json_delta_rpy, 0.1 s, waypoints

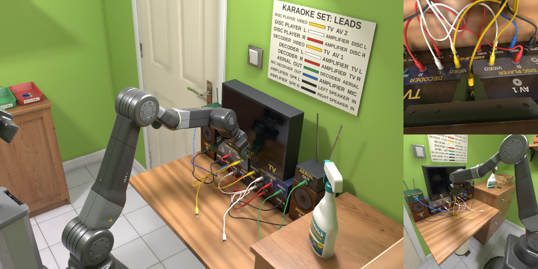R 725 -107 964, 46 -12 -88, 25 97 0, 11. Base. Camera -393 -850 1822, 66 57 -49, 65 -76 -1

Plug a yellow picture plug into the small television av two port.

{"arm": {"position": {"x": 10.5, "y": -2.3, "z": -0.3}, "rotation": {"roll": -0.5, "pitch": -0.4, "yaw": 0.0}, "grip": 0.00}, "base": {"forward": 0.1, "left": -0.2, "turn_left": 0.0}}
